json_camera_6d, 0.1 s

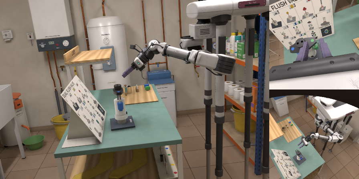R -53 -84 1397, -73 64 24, 8 -27 96, 32. Base. Camera 572, -10 -96 -28
{"arm": {"position": [-0.053, -0.084, 1.397], "rotation": [-0.678, -0.720, -0.149, 0.076, -0.269, 0.960], "gripper": 0.032}, "base": [0.000, 0.000, 0.000]}

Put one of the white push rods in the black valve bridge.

{"arm": {"position": [-0.059, -0.100, 1.454], "rotation": [-0.657, -0.752, -0.049, 0.248, -0.277, 0.928], "gripper": 0.032}, "base": [0.000, 0.000, 0.000]}
